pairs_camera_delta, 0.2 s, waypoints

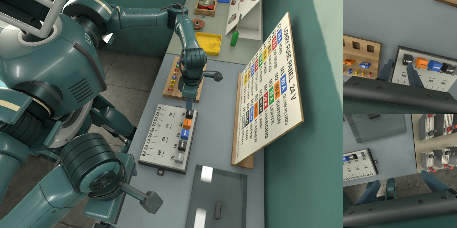R -103 182 454, 2 57 82, -21 81 -55, 110. L 71 -45 802, 2 57 82, -23 80 -55, 40. Base. Camera 726, -2 -57 -82

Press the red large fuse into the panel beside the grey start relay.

R: position x=+0 y=-1 z=+1 rotation rx=+0.1 ry=-0.2 rz=+0.2 | L: position x=+0 y=-79 z=+61 rotation rx=+0.1 ry=+0.0 rz=+0.1 | base forward=+0 left=+0 turn_left=+0.0
